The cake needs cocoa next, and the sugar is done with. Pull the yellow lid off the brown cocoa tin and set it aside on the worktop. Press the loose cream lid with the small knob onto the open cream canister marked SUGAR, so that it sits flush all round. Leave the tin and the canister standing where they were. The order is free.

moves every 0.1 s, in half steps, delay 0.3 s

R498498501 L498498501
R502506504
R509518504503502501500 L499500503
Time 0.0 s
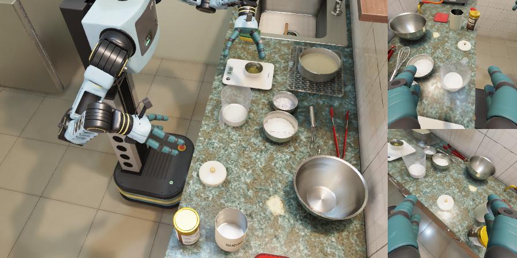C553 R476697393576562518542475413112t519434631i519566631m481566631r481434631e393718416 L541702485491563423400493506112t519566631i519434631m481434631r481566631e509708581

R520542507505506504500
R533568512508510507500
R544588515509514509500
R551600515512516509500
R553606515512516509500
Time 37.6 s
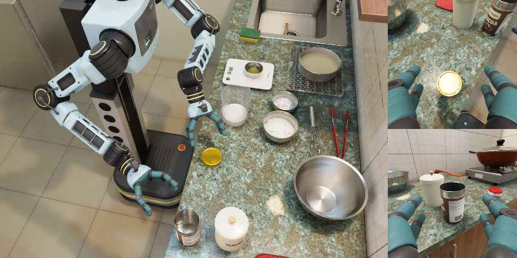C553 R467740363572512432431500427098t518443631i519557632m481557631r481443632e372705444 L505741420525571434406500465104t519560631i519440631m481440631r481561631e506708532

hold
hold
hold
hold
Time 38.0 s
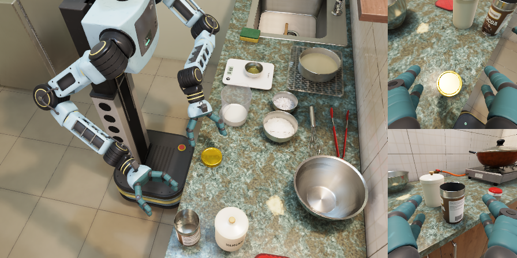C553 R467740362572512432431500427098t518443631i519557632m481557631r481443632e372705444 L505741420525571434406500465104t519560631i519440631m481440631r481561631e506708532

done
